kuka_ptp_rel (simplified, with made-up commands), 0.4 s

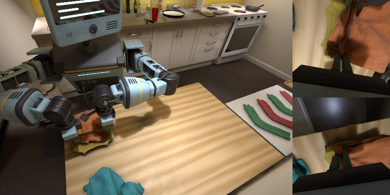R joints 138 30 -97 103 -76 88 -29, 494 -109 58, -6 1 -100, -98 -19 5, 11. L joints 129 21 -84 104 96 -90 4, 469 20 58, -1 -10 -99, -98 -17 3, 8. Torso joints 273. Base. Camera 912 74 648, -70 23 -68, 27 96 4

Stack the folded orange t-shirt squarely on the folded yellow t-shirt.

R: PTP_REL {A1 -0.86, A2 -0.93, A3 -0.26, A4 -2.07, A5 0.86, A6 0.72, A7 -1.03}
R: GRIP(6.7)
L: PTP_REL {A1 -0.66, A2 -0.35, A3 -0.14, A4 -1.41, A5 0.61, A6 -0.29, A7 -1.34}
L: GRIP(4.3)
